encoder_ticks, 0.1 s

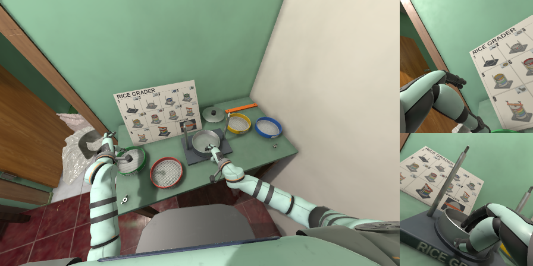R joints 10 32 -50 103 -35 -36 105, 429 -83 56, 48 39 -78, 84 5 54, 23, tips 13 21 104, 17 57 105, 3 57 105. L joints -5 0 10 117 5 -41 38, 471 329 156, 65 -3 -76, -68 -47 -56, 81, tips 13 10 103, 18 -89 104, 3 -90 105. Torso joints 328. Base. Head -5 49. Camera 93 -7 671, 61 -6 -79, -9 -100 0
2158,2415,1481,3216,1650,1635,3240,23,13,21,104,17,57,105,3,57,105,1992,2048,2164,3377,2105,1577,2476,81,13,10,103,18,-89,104,3,-90,105,328,0,0,2048,1986,2611

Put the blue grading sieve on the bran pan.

2165,2456,1489,3281,1741,1583,3210,26,13,20,104,17,58,105,3,59,105,1992,2048,2164,3377,2105,1577,2476,81,13,10,103,18,-89,104,3,-89,105,328,0,0,2048,1986,2611
